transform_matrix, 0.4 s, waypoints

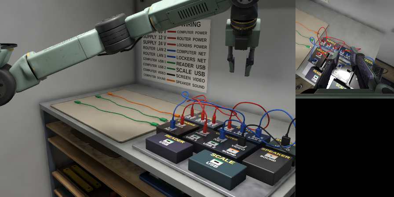R 778 -430 1069, 49 26 -84, 47 -88 0, 31. Base. Camera 36 -839 1207, 65 71 -28, 74 -67 -1
matrix: 0.736 0.472 0.486 0.778 0.395 -0.882 0.257 -0.430 0.550 0.003 -0.835 1.069; gripper: 0.031
base: 0.000 0.000 0.000

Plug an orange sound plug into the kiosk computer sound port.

matrix: 0.636 0.729 0.254 0.815 0.677 -0.685 0.270 -0.286 0.370 0.000 -0.929 1.064
